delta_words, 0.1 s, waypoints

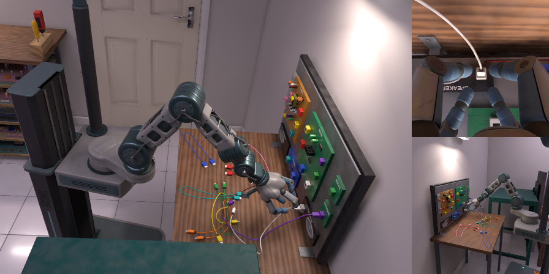R 389 946 836, 73 68 0, 48 -52 71, 40, tips 0 -30 157, 31 0 157, 0 29 157, -29 0 157. Base. Camera 1068, 6 62 78, 100 -9 0

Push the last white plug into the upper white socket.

R left 42 up 29 away 1 ccw 1 open 3t500499500i499500500m500501500r499500500 B500500500
